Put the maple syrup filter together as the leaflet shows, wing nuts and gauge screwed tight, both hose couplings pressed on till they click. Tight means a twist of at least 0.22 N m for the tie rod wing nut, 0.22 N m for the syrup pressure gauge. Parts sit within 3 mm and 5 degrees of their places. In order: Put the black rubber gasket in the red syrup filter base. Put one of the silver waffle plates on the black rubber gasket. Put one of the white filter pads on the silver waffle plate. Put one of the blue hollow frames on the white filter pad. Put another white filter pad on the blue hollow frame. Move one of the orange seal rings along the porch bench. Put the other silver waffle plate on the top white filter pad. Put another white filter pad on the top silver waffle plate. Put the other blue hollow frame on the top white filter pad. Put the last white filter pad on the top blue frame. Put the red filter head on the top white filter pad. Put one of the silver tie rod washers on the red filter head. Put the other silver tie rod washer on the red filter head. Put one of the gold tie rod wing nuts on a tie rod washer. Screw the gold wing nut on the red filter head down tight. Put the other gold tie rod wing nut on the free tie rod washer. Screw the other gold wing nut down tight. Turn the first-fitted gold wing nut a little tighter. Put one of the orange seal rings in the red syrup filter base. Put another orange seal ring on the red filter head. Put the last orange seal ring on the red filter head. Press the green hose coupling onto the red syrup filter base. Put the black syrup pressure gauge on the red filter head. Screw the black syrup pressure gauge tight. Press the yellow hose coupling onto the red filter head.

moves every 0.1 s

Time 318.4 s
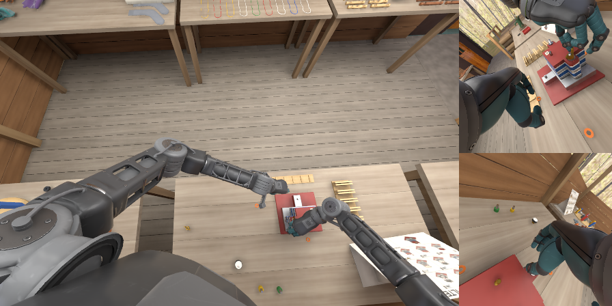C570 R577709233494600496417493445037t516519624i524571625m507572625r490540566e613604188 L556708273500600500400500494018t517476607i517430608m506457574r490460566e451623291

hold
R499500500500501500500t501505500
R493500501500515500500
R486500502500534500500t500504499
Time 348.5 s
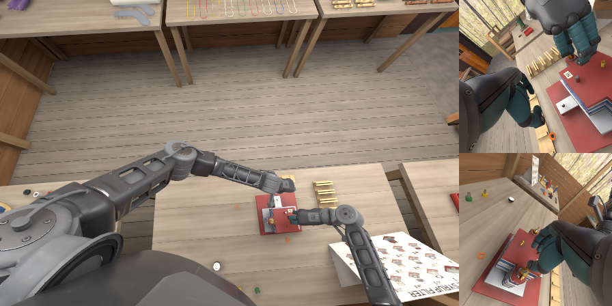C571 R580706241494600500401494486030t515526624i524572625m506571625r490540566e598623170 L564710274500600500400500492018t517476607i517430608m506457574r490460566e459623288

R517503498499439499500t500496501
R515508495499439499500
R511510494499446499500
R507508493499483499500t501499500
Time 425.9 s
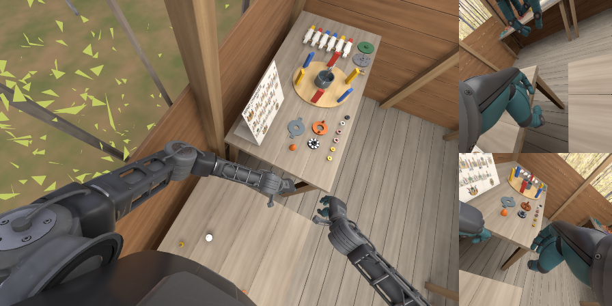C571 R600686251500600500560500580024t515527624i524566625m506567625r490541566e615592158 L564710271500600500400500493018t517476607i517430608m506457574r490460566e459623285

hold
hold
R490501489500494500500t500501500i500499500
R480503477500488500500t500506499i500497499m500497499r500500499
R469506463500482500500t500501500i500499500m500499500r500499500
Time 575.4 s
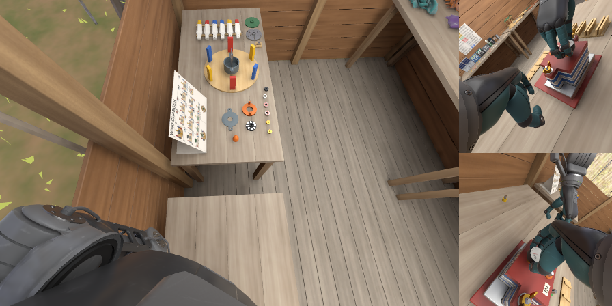C570 R512711102500600501481499598029t510524624i525566625m507569625r490543556e572614129 L508712143500600500411500546018t517476607i517430608m506457574r490460566e434646227

R501500500500523500500t512533488i496485495
R501500500500519500500
R501500500500513500500t514533488i496484495
R501500500500510500500e494502500
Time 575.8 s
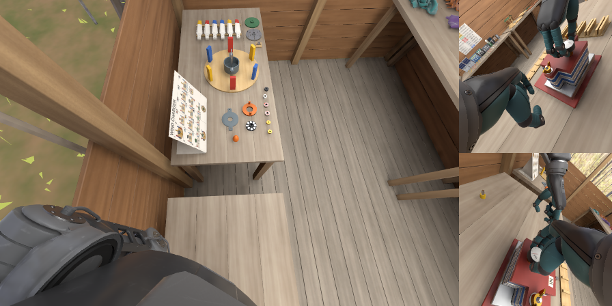C570 R512711102500600501507499600029t509524624i525567625m507569625r490543556e567614126 L508712143500600500411500546018t517476607i517430608m506457574r490460566e434646227

R501500500500509499500t516533488
R500500500500498500500
hold
hold
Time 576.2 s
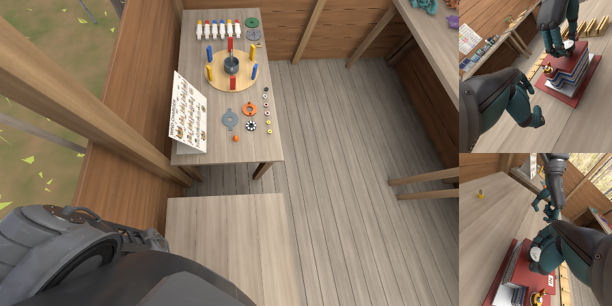C570 R512711102500600501508499600029t511524624i525567625m506569625r490543556e567615127 L508713143500600500411500546018t517476607i517430608m506457574r490460566e434646227

hold
Rt516533488
R500500500500500500500t512524493i497488497m499488496
R500499500499496500500t504507499i499497499m500496499
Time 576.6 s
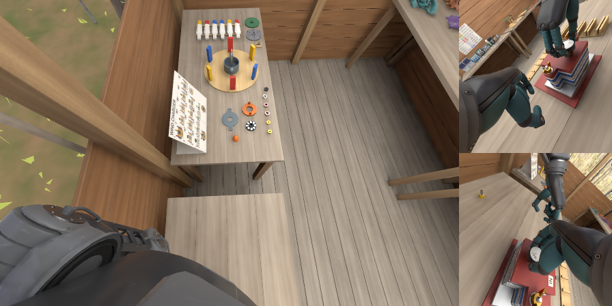C570 R512711102500600501506499600030t512523624i525567625m506569625r490543556e567615127 L508713143500600500411500546018t517476607i517430608m506457574r490460566e434646227

R500499499499492500500t499499500i500501500m500501500
R500499499499492500500t499497500i500503500m500503500
R500499499500493500500t499495500i500505500m500505500
Rt502489500i500512500m500512500r500498504
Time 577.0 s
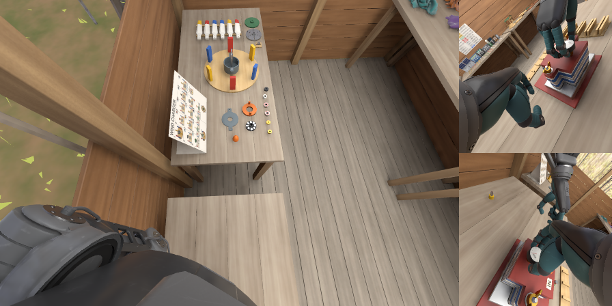C570 R512710101500600500494500600039t511519624i525572626m506574625r490543556e570614128 L508713143500600500411500546018t517476607i517430608m506457574r490460566e434646227

R500499500t503492500i499510500m500510500r500499505
Rt503496500i499506500m500504500r500499505
Rr500499505
Rt501501500i500499500r500499505
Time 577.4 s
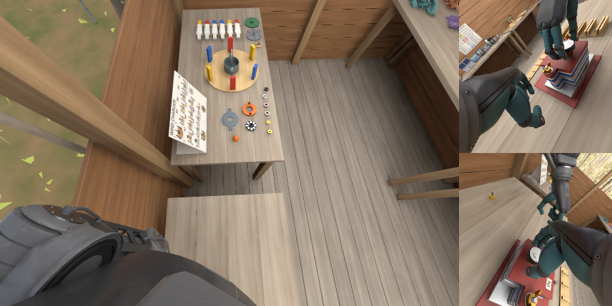C570 R512710102500600500494500600052t514513624i524580626m506580625r490541563e570614128 L508713143500600500411500546018t517476607i517430608m506457574r490460566e434646227

Rr500499504
hold
hold
R500496500
R500490500
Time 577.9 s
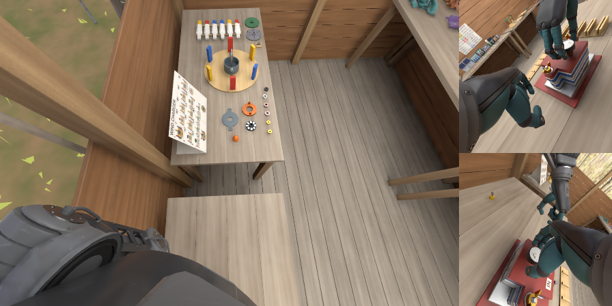C570 R512710102500600500495500600051t515514624i524580626m506580625r490540566e570614128 L508713143500600500411500546018t517476607i517430608m506457574r490460566e434646227

R501484500
R501481500
R500481500
R499483499
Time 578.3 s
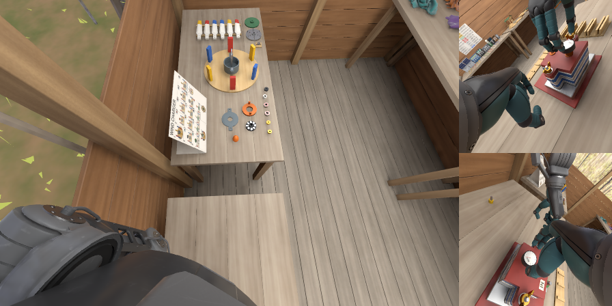C570 R512702102500600500494500600051t515514624i524580626m506580625r490540566e574610127 L508713143500600500411500546018t517476607i517430608m506457574r490460566e434646227

R500488500
R500493500
hold
hold
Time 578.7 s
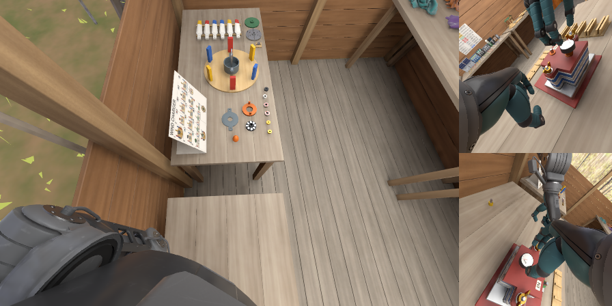C570 R512699102500600500494500600051t515514624i524580626m506580625r490540566e576609127 L508713143500600500411500546018t517476607i517430608m506457574r490460566e434646227

hold
hold
hold
R501500500
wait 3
B500500499
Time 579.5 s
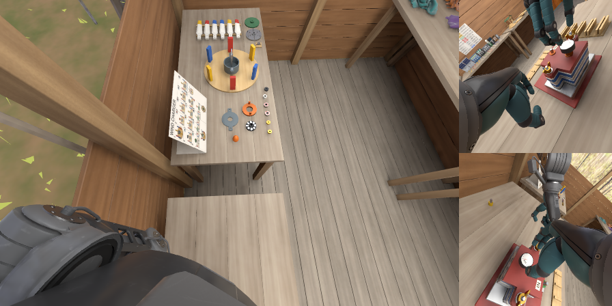C570 R512699102500600500495500600051t515514624i524580626m506580625r490540566e576609127 L508713143500600500411500546018t517476607i517430608m506457574r490460566e434646227

B500500493
B500500483
B500500471
B500500459
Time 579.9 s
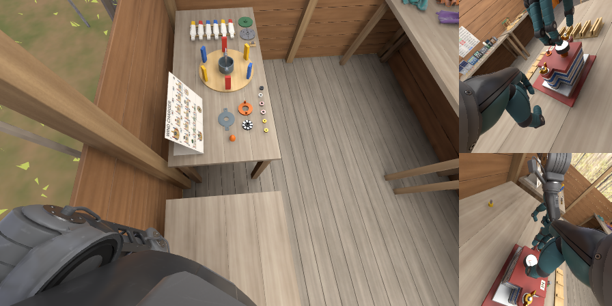C571 R514700095500600500495500600051t515514624i524580626m506580625r490540566e578609119 L510713136500600500412500547018t517476607i517430608m506457574r490460566e436647220

B500500449
B500500440
B500500433
B500500426
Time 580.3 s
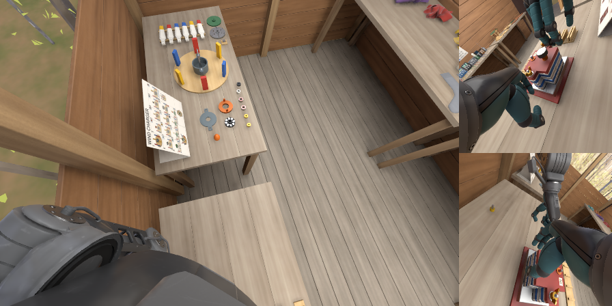C570 R510699097500600500497500600051t515514624i524580626m506580625r490540566e574608120 L507712138500600500412500548018t517476607i517430608m506457574r490460566e434646224

B500500422
B500500420
B500500419
B500500420
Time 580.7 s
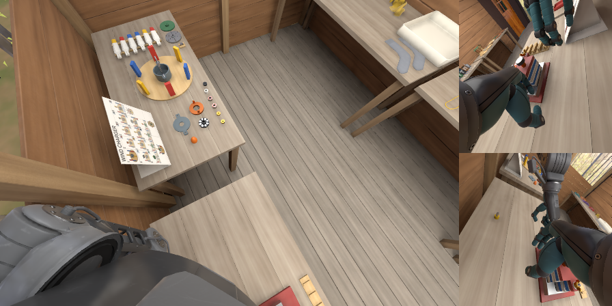C570 R512697093500600500497500600051t515514624i524580626m506580625r490540566e576607116 L509711134500600500412500548018t517476607i517430608m506457574r490460566e436645220

B500500423
B500500429
B500500435
B500500443
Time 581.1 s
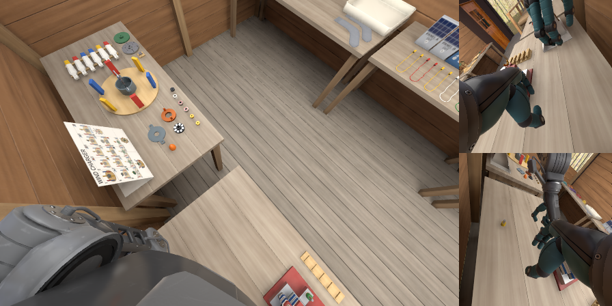C570 R511700097500600500498500600051t515514624i524580626m506580625r490540566e575609120 L508713138500600500413500549018t517476607i517430608m506457574r490460566e437647225

B500500452
B500500463
B500500474
B500500486
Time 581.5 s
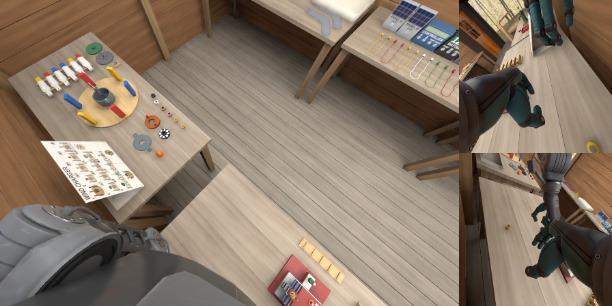C570 R513697099500600500495500600051t515514624i524580626m506580625r490540566e576607123 L509711140500600500412500547018t517476607i517430608m506457574r490460566e435645224

hold
hold
hold
hold
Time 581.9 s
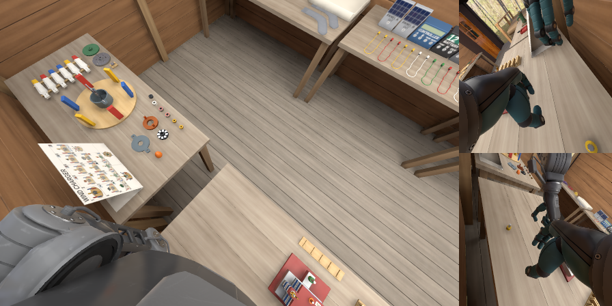C570 R513697099500600500494500600051t515514624i524580626m506580625r490540566e577607124 L510711140500600500411500546018t517476607i517430608m506457574r490460566e435645224

R494507508500499500500t500505500i500495500m500495500
R487516518500497500500
R478525529500495500500t500501500i500499500m500499500
R474530535500494500500t501507499i499497499m500497499r500500499
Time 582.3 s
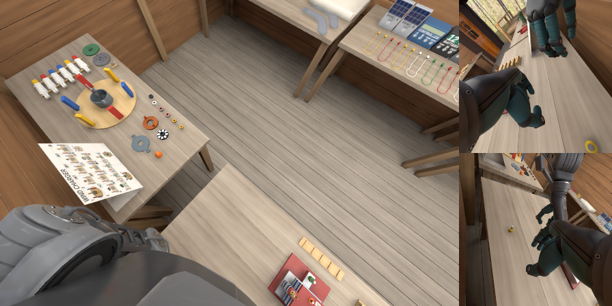C570 R508703105500600500490500600043t515517624i524576626m506576625r490540566e575610125 L510711140500600500411500546018t517476607i517430608m506457574r490460566e435645224

R471533539500494500500t500501500i500499500m500499500r500499500
R470534540500493500500t500504500i500496500m500497500r500500499e486523513
R470535540500493500500t500498500i500501500m500500501r500500501e484524515
R470534540500493501500t500499500i500501500e482523516
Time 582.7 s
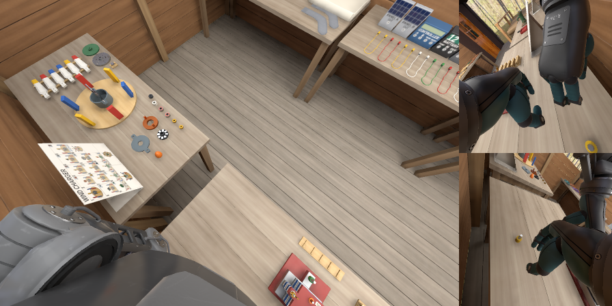C570 R496718122500600500481500598038t515520624i524573625m506574625r490540565e569620130 L510711140500600500411500546018t517476607i517430608m506457574r490460566e435645224

R471533538500494501500m500501500e481522516
R474530536500494500500
R480523528499495500500
R487515518
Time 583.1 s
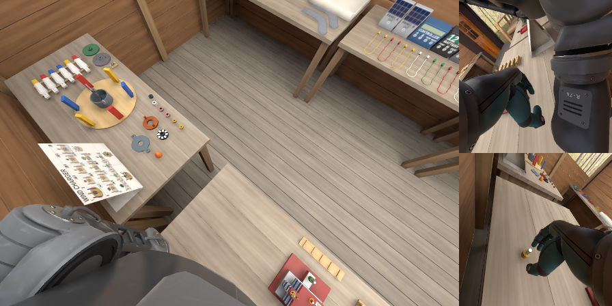C570 R485730137500600500473500596041t515519624i524575625m506575625r490540566e561628136 L510711140500600500411500546018t517476607i517430608m506457574r490460566e435645224

R493508508500498501500
R496503504
R500501501500500500500
hold
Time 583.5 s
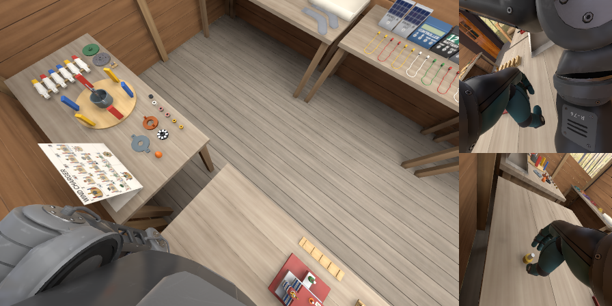C570 R483732139499600500471500596041t515519624i524575625m506575625r490540566e559629137 L510711140500600500411500546018t517476607i517430608m506457574r490460566e435645224

hold
R500500500
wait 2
R501506504
R502513508
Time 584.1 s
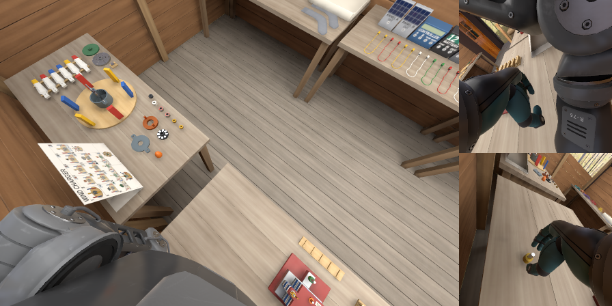C570 R483734140500600500471500596041t515519624i524575625m506575625r490540566e559629138 L510711140500600500411500546018t517476607i517430608m506457574r490460566e435645224

R502517509
R500517505
R500515502
R500512501
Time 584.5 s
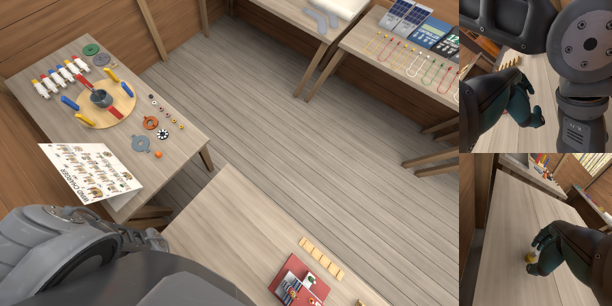C570 R484740142500600500471500596041t515519624i524575625m506575625r490540566e555632140 L510711140500600500411500546018t517476607i517430608m506457574r490460566e435645224

R500510500
R500508500t500504501i500495500m500495500
R500505500
R500503500t500505500i500495500m500495500
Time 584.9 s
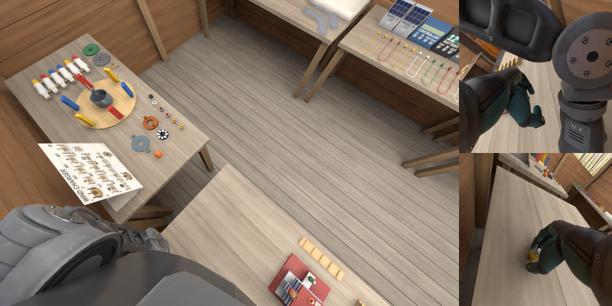C570 R484744142500600500472500596033t515522625i524571625m506571625r490540566e553633141 L510711140500600500411500546018t517476607i517430608m506457574r490460566e435645224

Rt500505500i500495500m500495500
Rt500505500i500495500m500495500
Rt500504500i500495500m500495500
Rt500505500i500495500m500495500
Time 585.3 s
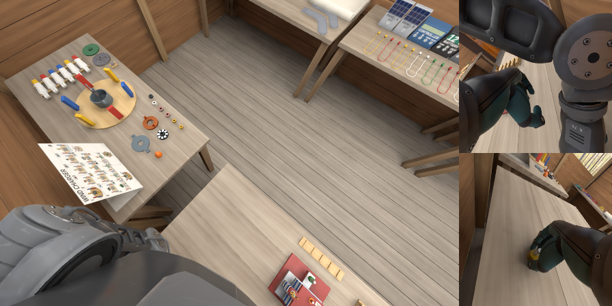C570 R484744142500600500471500596022t515527625i524565626m506565625r490540566e552633141 L510711140500600500411500546018t517476607i517430608m506457574r490460566e435645224

Rt500505500i500495500m500495500
Rt500505500i500494500m500495500
Rt500500499i500499500m500495500
Rt500504499i499497499m500498499
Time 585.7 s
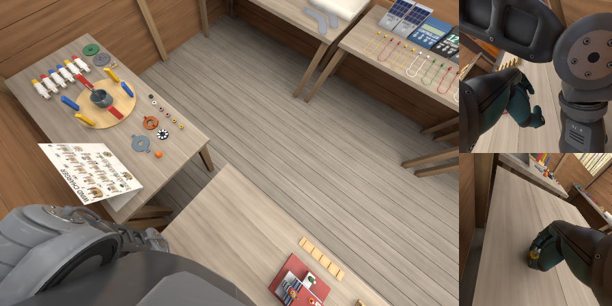C570 R483744142500600500471500596017t515529625i524562626m506561626r490540566e552633141 L510711140500600500411500546018t517476607i517430608m506457574r490460566e435645224

Rt501511497i499495498m500497498r500500498
Rt501516496i499493498m500496497r500500497
Rt501513497i499495498m500496498
R500499500t501511497i499494498r500500497
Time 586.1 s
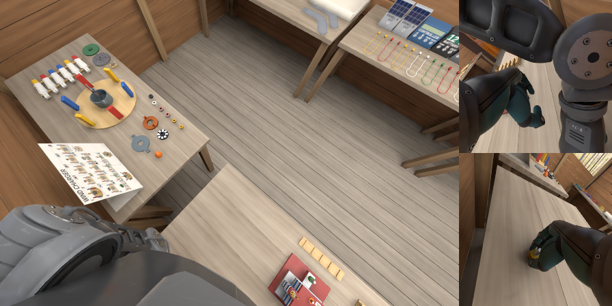C570 R484744142500600500471500596015t515531624i524562626m506561625r490540564e552633141 L510711140500600500411500546018t517476607i517430608m506457574r490460566e435645224

R500496500r500500497
R500491500
R501484500r500500497e513496497
R501478500
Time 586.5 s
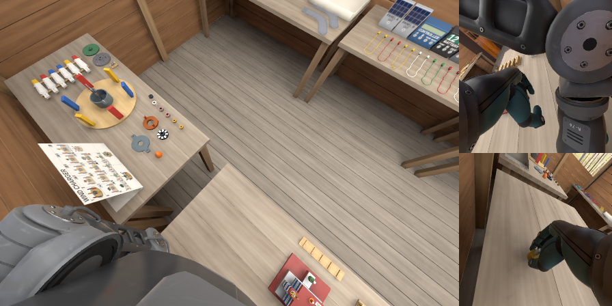C570 R484739142500600500471500596015t515531624i524562626m506561625r490540560e555632140 L510711140500600500411500546018t517476607i517430608m506457574r490460566e435645224

R501467500r500501497
R500457499
R501451499e527482488
R501450500t502513496i499493498m500495498r500501498e525482490
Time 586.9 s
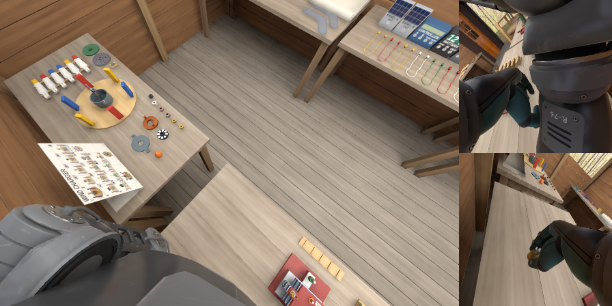C570 R484721142500600500471500596015t515531624i524562626m506561625r490541558e566626135 L510711140500600500411500546018t517476607i517430608m506457574r490460566e435645224

R500450500t502514496i498492498m500494498e522482490
R500454499t502515495m500494497e518483491
R500471499t502514496i498491497r500501499
R500490501
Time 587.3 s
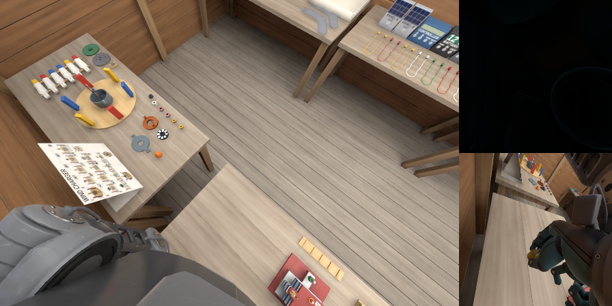C570 R484705142500600500471500596015t515531624i524562626m506561625r490543556e573619132 L510711140500600500411500546018t517476607i517430608m506457574r490460566e435645224

R499499501
hold
B499499499
B498494490
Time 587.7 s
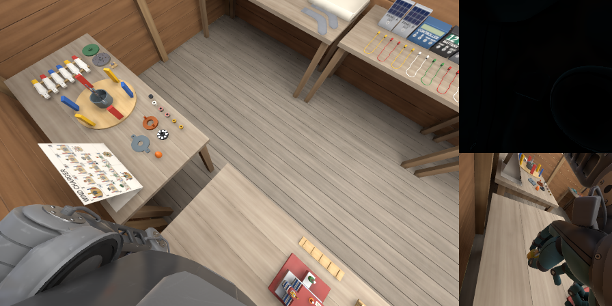C570 R484705142500600500471500596015t515531624i524562626m506560625r490543556e573619132 L510711140500600500411500546018t517476607i517430608m506457574r490460566e435645224

B495483473
B492471455
B490462443
B491459438
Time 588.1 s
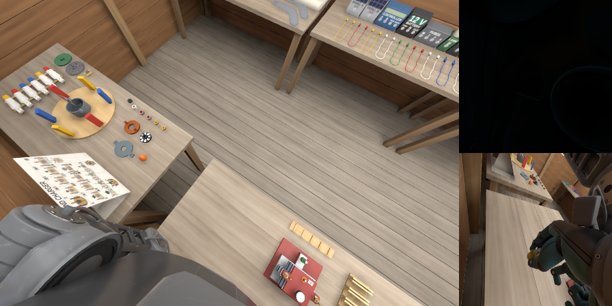C571 R479705139500600500475500597015t515531624i524562626m506560625r490543556e568619130 L505711136500600500413500549018t517476607i517430608m506457574r490460566e431644223

B494461441
B496468451
B498479468
B500492487
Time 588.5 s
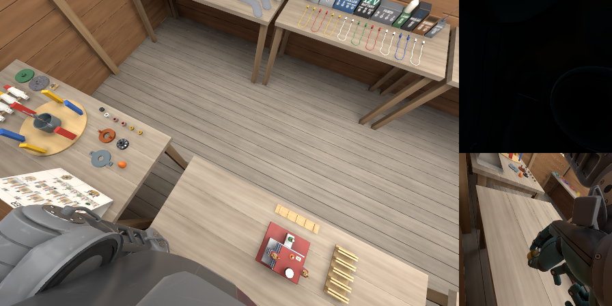C571 R481706137500600500473500596015t515531624i524562626m506560625r490543556e570620127 L507712135500600500412500547018t517476607i517430608m506457574r490460566e432645220

hold
hold
R500500499
hold
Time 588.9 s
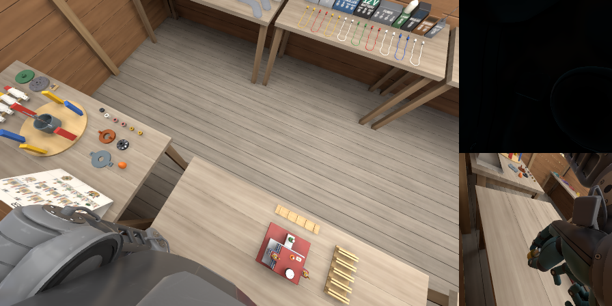C571 R489705141500600500471500596015t515531624i524562626m506560625r490543556e579619132 L515711140500600500411500546018t517476607i517430608m506457574r490460566e440645223

hold
L501500502500499500500
L504500512500496500500
L507500524500491500500
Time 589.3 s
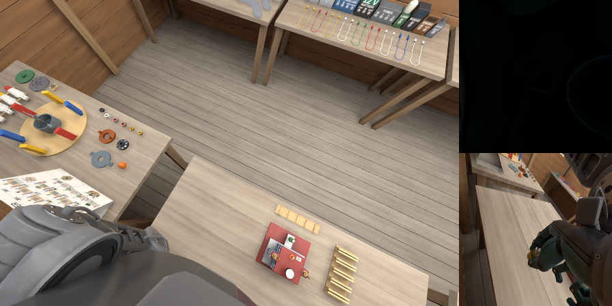C571 R489705141500600500471500596015t515531624i524562626m506560625r490543556e579619132 L516711143500600500409500542018t517476607i517430608m506457574r490460566e439645224

L512500538500486500500
L515499548500482500500e488502516
L518499555501480500500e489502517
R502500502 L518499556501479500500e490501515
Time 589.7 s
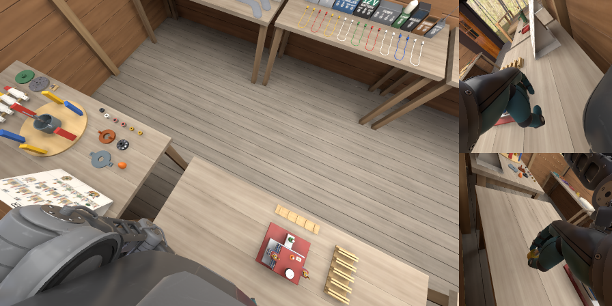C571 R489706141500600500471500596015t515531624i524562626m506560625r490543556e579619132 L523711163499600500401499517018t517476607i517430608m506457574r490460566e434646230

R511500508500499500500 L518500556500479499500e491501512
R524500516500498500500 L518500556500479499500e493500511
R539500526500496500500 L519499556501478500500e496501509
R549499532500495500500 L518499556501478500500e498501507
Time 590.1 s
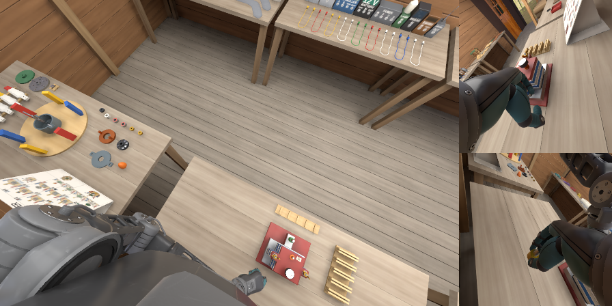C571 R501705149500600500467500594015t515531624i524562626m506560625r490543556e588616135 L530710187500600500401500485018t517476607i517430608m506457574r490460566e431646235

R554499536500495500500 L518499556501479500500e500500506
R553499536500495500500 L518499556500479500500e503500505
R553499537501496500500 L518499553500480500500e505500504
R554499537501496500500 L516499549501482500500e507501504
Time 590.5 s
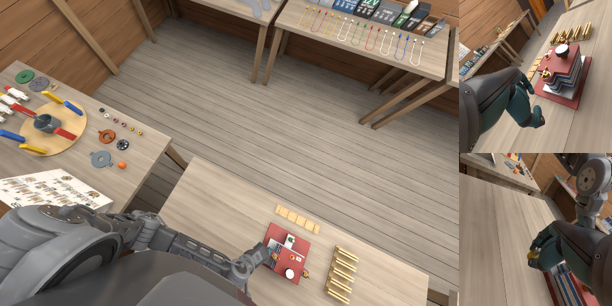C571 R523705165500600500461500592015t515531624i524562626m506560625r490543556e605604142 L537710210500600499410499457018t517476607i517430608m506457574r490460566e432646237

R553499536500495500500 L512499538501486500500e507500503
R553499537500495500500 L508500525501490500500
R553499536500495500500 L504500512500495500500
R554499536501495500500 L501500505500498500500
